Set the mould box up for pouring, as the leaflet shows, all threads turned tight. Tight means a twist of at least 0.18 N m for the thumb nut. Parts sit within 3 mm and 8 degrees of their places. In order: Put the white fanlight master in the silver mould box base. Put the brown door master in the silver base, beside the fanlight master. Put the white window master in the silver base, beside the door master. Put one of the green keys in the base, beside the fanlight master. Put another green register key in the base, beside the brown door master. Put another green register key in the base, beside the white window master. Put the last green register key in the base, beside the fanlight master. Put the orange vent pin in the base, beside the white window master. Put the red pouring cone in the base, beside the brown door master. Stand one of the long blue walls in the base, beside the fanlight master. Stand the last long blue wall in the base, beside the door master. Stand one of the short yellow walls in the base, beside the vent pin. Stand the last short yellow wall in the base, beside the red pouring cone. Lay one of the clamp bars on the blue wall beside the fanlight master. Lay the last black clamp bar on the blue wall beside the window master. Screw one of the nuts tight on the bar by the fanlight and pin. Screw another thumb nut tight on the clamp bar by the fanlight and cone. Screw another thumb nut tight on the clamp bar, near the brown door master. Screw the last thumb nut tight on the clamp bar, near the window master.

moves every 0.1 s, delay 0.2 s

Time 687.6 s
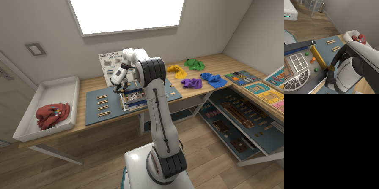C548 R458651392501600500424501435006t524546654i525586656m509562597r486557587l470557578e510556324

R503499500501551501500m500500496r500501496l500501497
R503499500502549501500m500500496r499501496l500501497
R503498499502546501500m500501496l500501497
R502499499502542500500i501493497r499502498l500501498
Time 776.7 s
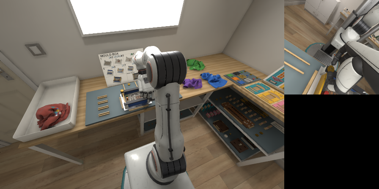C548 R513651374499600500564501423016t525541654i524592656m509564589r486561580l468560572e516544307

R502498500500441499500m500499508r500498509l501499506
R502498500500441499500m499500509r500499506l501499504
R502498500501442499500m499499508l502497505
R502499500501441500500r500500503l501498505
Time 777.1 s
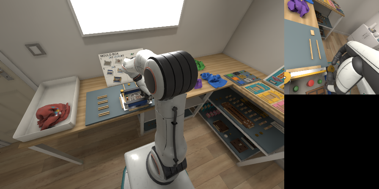C548 R513651375500600499600500499015t525540654i524592656m509562599r486558588l469557578e519537288

R501499500501445500500m500500503r500500503l501499505
R501498500501448500500r500500503l500500503
R501498500501456500500r500500503l500500502
R501498500502467500500
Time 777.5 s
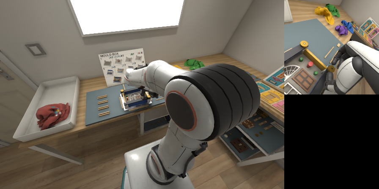C548 R513651375500600498575501567015t525540654i524593656m509561604r486557591l470555583e529535266

R500499500502475501500r500500501
R500499499501478501500
R501499500500478500500
R501499500500479500500
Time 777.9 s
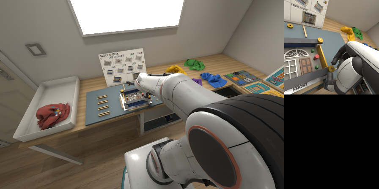C548 R513651375500600499536501593015t525540654i524593656m509562605r486557594l469555585e531536256

R500499501501481501500
R501499500501484501500
R501500500500486501500
R500500500500487501500
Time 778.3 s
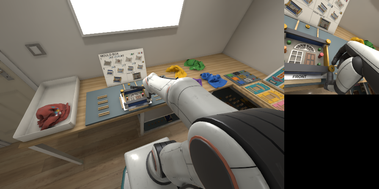C548 R513650375501600500505500600015t525540654i524593656m509562605r486557594l469555585e530536253

R500499501501487501500
R501499500500486500500
R501500501500486500500
R500500501500486501500
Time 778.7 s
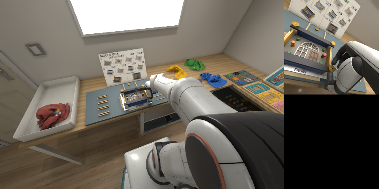C548 R514650376501600500487500599015t525540654i524593656m509562605r486557594l469555585e528536254

R500499501500485501500
R500499500500483501500
R500500500500482501500
R500500500500482500500
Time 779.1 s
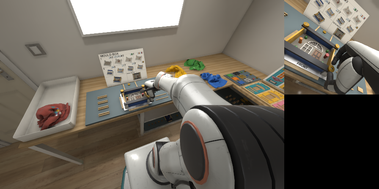C548 R514650376501600500466501594015t525540654i524593656m509562605r486557594l469555585e527536258

R500499501500481500500
R500499501500481501500
R500500500500477501500
R500501500500469500500
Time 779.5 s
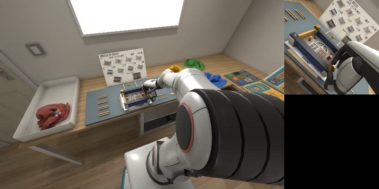C548 R513650376501600500439501579015t525540654i524593656m509562605r486557594l469555585e527535264

R500501500499463500500
R499501500499457500500t500501500
R499501500499450500500t500503499i501497499m500500499r500500498l501501498
R499501500498445500500t500501500i500499500m500500501r500499500l501500500
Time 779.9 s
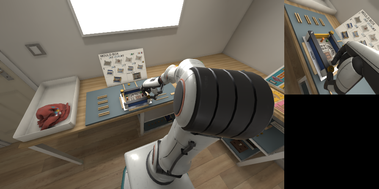C548 R513650376501600501407501536015t525541654i524593656m509562605r486557594l469555585e529535280

R499501499498443500500t500502499i500497499m500500499r500500499l501500499
R500501499498454500500t500504499i500496499m500500496r500500496l500500497
R500500499497476500500t500499500i500500501m500501501r500500501l500500501
R501500499497493499500t500501500i500499500m500500501r500500501l500500501
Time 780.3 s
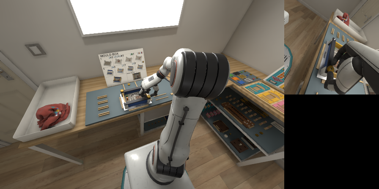C548 R512650376500600502406501466012t525543654i525591656m509561604r486557593l470555584e531541300

Rt500499501i500501501m500500503r500500503l500500502
R500500499
Rt499504501i500496501
Rt499505500i500495500
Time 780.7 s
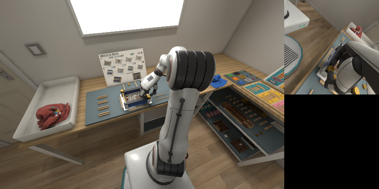C548 R512651376500600500411500454011t525543654i525590656m509561604r486557593l470555584e531542303

Rt499500500i501494500
Rt500499500i501494500
Rt501502499i501497498
Rt501506498i500496497m500500496r500501496l501501497
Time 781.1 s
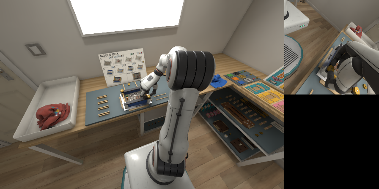C548 R512650376501600500411500454008t524545655i525586657m509561605r486557594l469555584e531542304

Rt501509497i501494496r500500496l501501496
Rm500500495r500500496
R501500499501511500500i501493497m500500495r500500496l501501496
R501500499501534500500r500500496
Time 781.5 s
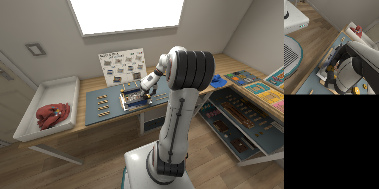C548 R512651376501600500411501454006t525546654i525585656m509561601r486557590l470556581e531542303

R502500499500551500500m500500496r500501496l501501497
R502500499500556500500m500500496r500501496l500501497
R502500498501553500500
R502500498502548500500m500500496r499501496l500501497
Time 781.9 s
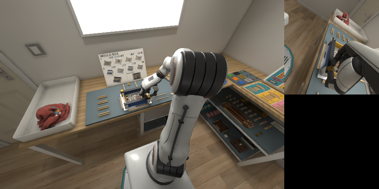C548 R513651376501600498402502517006t524546654i525585656m509561595r486558585l470558577e530537288

R501500498502543500500
R501500498502537499500m500501497r499501497l500501497
R501500498502528499500
R500500498502521499500m500502498r500502498
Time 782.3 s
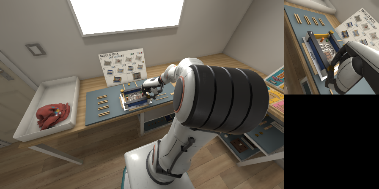C548 R513651376500600498428502569006t524546654i525585657m509562591r486559581l470559574e527535268

R500500498501519500500
R500500498501519500500
R500501498501518499500
R500501498500518499500
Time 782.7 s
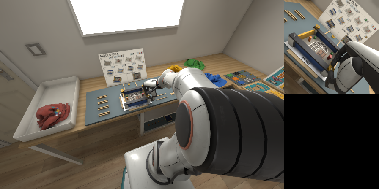C548 R514651376500600499454501589007t524546654i525586657m509564589r486560579l469559572e526535259

R500500498500516499500
R500501498500514499500
R500501498500514499500
R500501498500514500500
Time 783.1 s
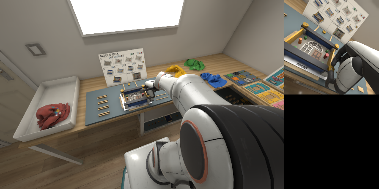C548 R514651376500600500480500598007t524546654i525586657m509564589r486560579l469559572e527536255

R500501498500513500500
R500501498500514499500
R500501498500514499500
R500501498500514499500
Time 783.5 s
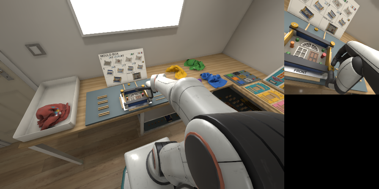C548 R513651376499600500501500600007t524547654i525586657m509564589r486560579l469559572e529536253

R500501499500517499500
R500500499500520499500
R500500498500521499500
R500500499500521499500
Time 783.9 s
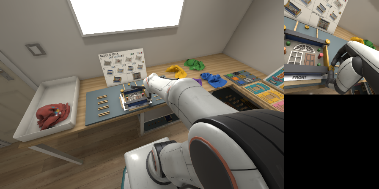C548 R513651375499600500526501597007t524547654i525586657m509564589r486560579l469559572e531536254

R500500499500521499500
R500500499500527499500
R499500499500538499500
R499501498499547499500
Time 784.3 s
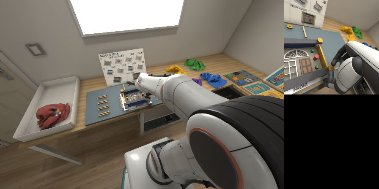C548 R513651375499600500552501586007t524547654i525586657m509564589r486560579l469559572e530535261

R499501499499553499500
R499501499499557499500
R498501499499559500500
R498501499499558500500
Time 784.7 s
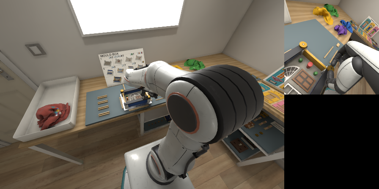C548 R513650375500600501598500519007t524546654i525586657m509564589r486560579l469559572e521536282

R499501499499557500500
R499501500499559500500
R499501500499558501500
R499501500499558501500
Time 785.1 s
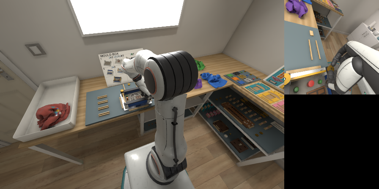C548 R513650374500600502584501446007t524546654i525585657m509564589r486560579l469559572e515542303

R499501500499558501500
R500501501499559501500t501505498i501495498
R500500501500558501500t500502500i500499500
R500500500500547502500t500499500i500501500
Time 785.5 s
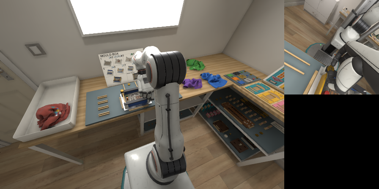C548 R512651375502600500502500400007t524546654i525585657m509564589r486560579l469559572e521547314

R501500499500505502500i500501500
R501500498500464502500t500498500i500502500
R499500497500444501500t500497500i499502500
R500500497500441500500t499495501i499506500m500499503r500499502l500499502
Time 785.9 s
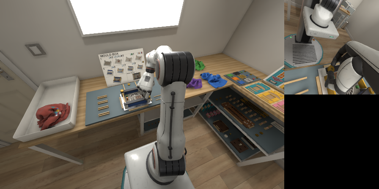C548 R512651375500600500488500401010t525544654i525587657m509564589r486560579l469559572e522547314

R501499498500441499500t500495500m500499508r500499505l500498505
R501498498500441498500t500498500i500503499m500499508r500498505l501496506
R501498498500441498500t500501500m500500509r500498509l501498507
R502499499500442499500m500500508
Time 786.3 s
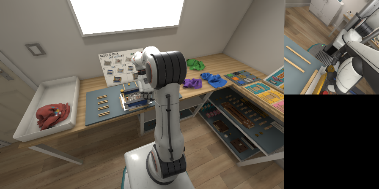C548 R513651374499600500569501428017t524539655i524593657m509562596r486559584l469557577e516543306

R503499500500442499500m500499507r500500505l500500504
R502498500500441499500r500500503
R502498500501441499500r500500503l501500503
R502498500501443500500l501500502
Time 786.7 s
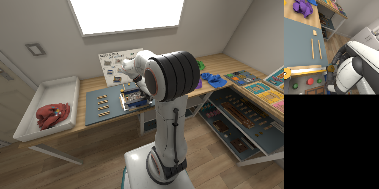C548 R513651375499600499600501496015t524541655i525593656m509562604r486557591l469556582e520537286

R501498500501447500500l501500502
R501498500501450500500r500500501
R501498500501459500500
R501498500501470500500
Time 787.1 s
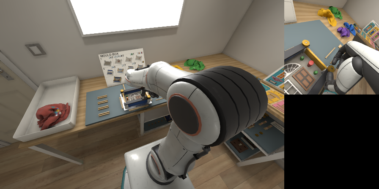C548 R513651375500600498571501570015t524541655i525593656m509561605r486557593l470556584e529535265

R501499500501477500500
R501499500501478501500
R501499500501479501500
R501499500501480501500
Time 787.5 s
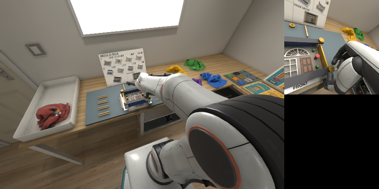C548 R513651375501600499533501594015t524541655i525593656m509561605r486557594l470556585e531536256

R501499500501483501500
R501499501500485500500
R501500501500486500500
R501500500500486501500
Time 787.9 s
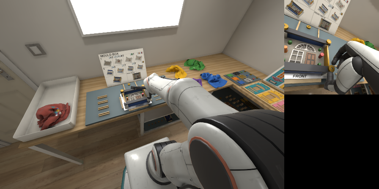C548 R513651375501600500503500600015t524541655i525593656m509561605r486557594l470556585e529536253

R501500500500487501500
R500499500500487501500
R500500500500487500500
R500499501501486500500
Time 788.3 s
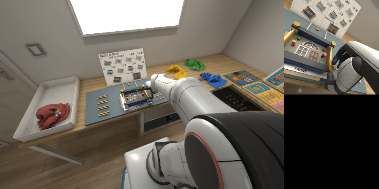C548 R514651376501600500486500599015t524541655i525593656m509561605r486557594l470556585e528536254

R500499501500484501500
R500499500500482501500
R500500500500481501500
R500500500500481501500
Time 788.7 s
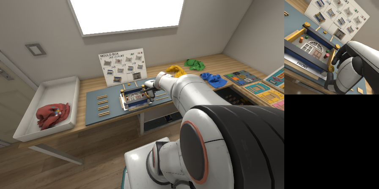C548 R514651376501600500461500592015t524541655i525593656m509561605r486557594l470556585e527535258

R500500501500481500500
R500500501500481500500
R500500500499474500500
R499500500499465500500
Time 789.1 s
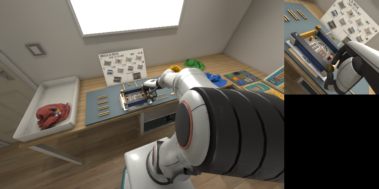C548 R514651376501600501436500577015t524541655i525593656m509561605r486557594l470556585e527535265

R499500500499460501500t500502500i500498501
R499501500499454501500t500501499i500499500r500500499
R500501500499449500500t500501500i500499500r499500500
R499501499498445500500t500501499i500498499
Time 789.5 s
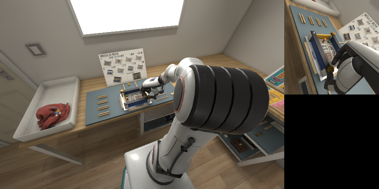C548 R513650376501600501407501537014t524542655i525592657m509561605r486557594l470556585e530536283

R499501499497445500500t500499500i500499500
R500501500497462500500t500501500i500498500
R500501500498485499500t500500501i500499500r501500500
Rt500501500l500500499
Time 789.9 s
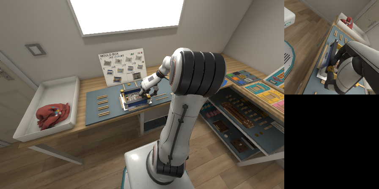C548 R512650376500600502408500460013t524542654i525591656m509561605r485557594l470556585e531541302

Rl501500500
hold
hold
Rt500504500i500496500
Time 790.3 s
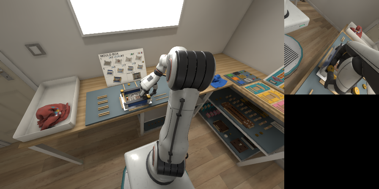C548 R512651376501600500411501454011t524543654i525590656m509561605r486557594l470556585e531542303

Ri500495500
Rt500504500
Rt500498500i501495500
Rt500501499i500498499r499500499l500500499
Rt501504498i501496498m500500496r499500496l500500497
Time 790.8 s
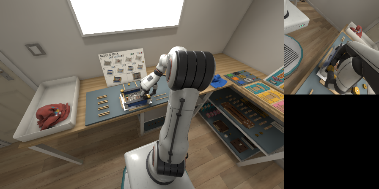C548 R512651376501600500411501454008t524544654i525586657m509561605r486557593l470556584e531542303

Rt501508497i501494496r500500496l500500496
Rm500500495r500500496l501501496
R501499499500509500500t501508497i501493497m500500495r500500496l501501496
R501499499500531500500t501507498r500500496
R502500499500549500500m500500496r500501496l500501497
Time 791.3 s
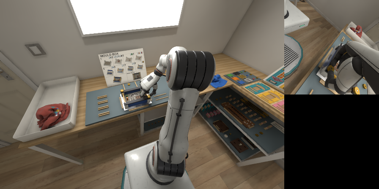C548 R512651376501600500409501459006t524546654i525585656m509561599r486557588l470557580e531541302

R502500498501557501500m500500496r500501496l500501497
R502499498502554501500
R502499498502549500500m500500496r500501496l500501497
R501500498502543499500
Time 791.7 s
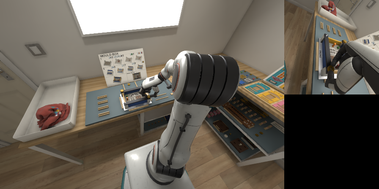C548 R513651376500600499406501534006t524546654i525585656m509561594r486558584l470558576e530536283

R501500498502537499500m500501497r499501497l500501497
R501499498502529500500m500502498r499502498l500501498
R500499498502522500500
R500500498501519499500
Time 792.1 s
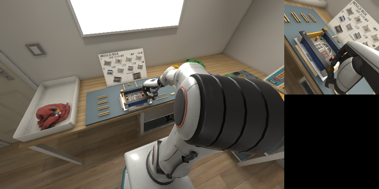C548 R514651376500600499441500581007t524546654i525586656m509563590r486559580l469559572e527535265

R500500498500518499500
R500500498500518499500
R500500498501518499500
R500500498501516500500
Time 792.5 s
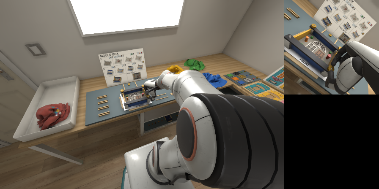C548 R514651376500600499466501594007t524546654i525586656m509563590r486560580l469560572e527535258

R500500498500514500500
R500501498500513499500
R500501498500514499500
R500500498500514499500
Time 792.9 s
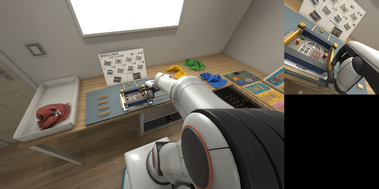C548 R514651376500600500486500599007t524547654i525586657m509563590r486560580l469560572e528536254

R500500499500513499500
R500500499500513499500
R500500499501513500500
R500500499501515500500
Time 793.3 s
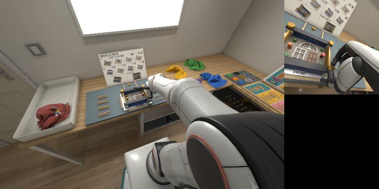C548 R513651375500600500504500600006t524547654i525586657m509563590r486560580l469560572e529536253

R500500499500518499500
R500500499500521499500
R500500499500521499500
R500500499500521499500
